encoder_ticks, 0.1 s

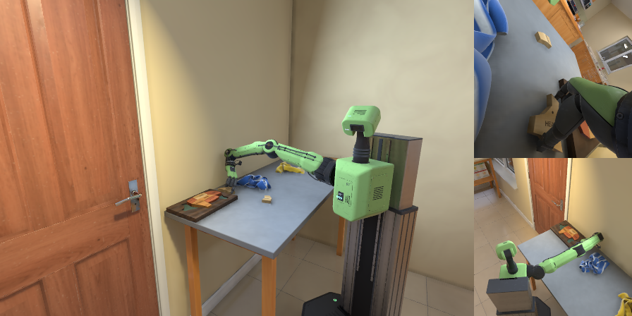R joints -50 114 39 91 32, 424 -597 901, 35 -1 -94, 3 100 0, 63, tips 15 -7 124, 15 98 125, 7 43 74, -10 40 66. Torso joints 540. Base. Camera 930 713 1420, -38 -90 -23, -92 40 -2
1482,3339,2496,3081,2408,63,15,-7,124,15,98,125,7,43,74,-10,40,66,540,0,0,2048

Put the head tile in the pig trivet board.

1482,3340,2496,3081,2408,56,15,-2,125,15,94,126,7,44,74,-10,40,66,540,0,0,2048
